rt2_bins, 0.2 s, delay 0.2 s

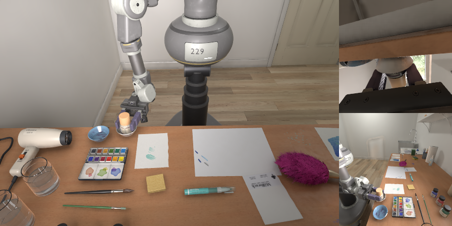R 513 -292 38, 98 -21 0, 21 98 0, 44. Camera 1072 -106 543, -78 -4 -63, -2 100 -4

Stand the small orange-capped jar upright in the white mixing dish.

0 128 128 128 128 128 128 80
